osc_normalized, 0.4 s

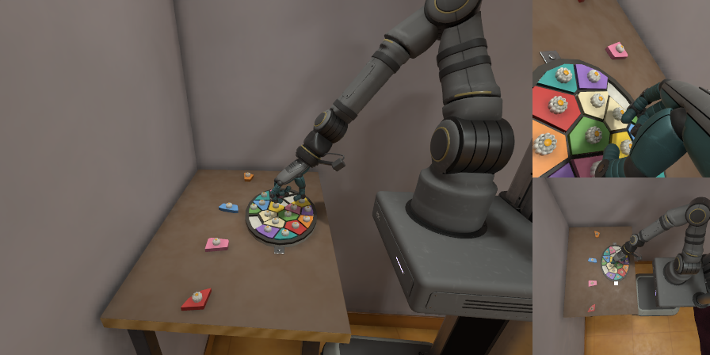R 392 -85 901, 0 0 -100, 94 34 0, 17, tips 14 19 91, 14 60 92, 6 37 61. Base. Camera 383 513 1289, 9 -88 -47, -99 -10 -1

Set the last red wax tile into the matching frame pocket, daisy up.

[0.321, 0.547, -0.002, 0.001, 0.006, 0.213, 0.57, 0.000, 0.000, 0.000, 0.000, 0.000, 0.000, 0.000, -0.001, 0.006, 0.000, 0.000, 0.000]
